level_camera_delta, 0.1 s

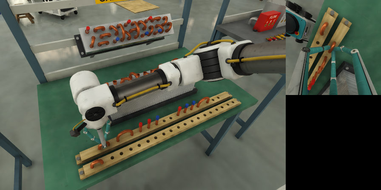R -149 594 330, 0 100 0, -46 0 89, 9, tips 0 -19 199, 5 4 200, -6 4 199. Base. Camera 620, 2 70 71, 100 -2 0

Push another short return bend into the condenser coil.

R500464500500500500491t500503499i499498500m501498499
